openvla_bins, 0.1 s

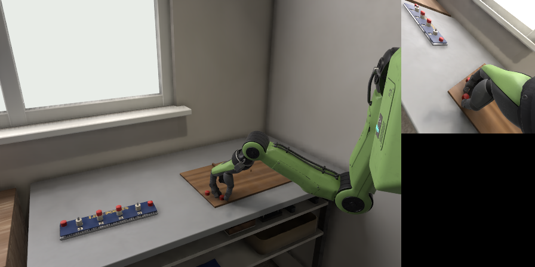R 70 200 951, 1 94 34, -77 -21 61, 17, tips 15 31 125, 23 63 126, 6 63 125, -10 40 66. Base. Camera 538, -1 -94 -34

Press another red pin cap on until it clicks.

128 128 128 128 128 128 19 128 130 128 128 126 128 128 126 128 128 128 128 128 128 128
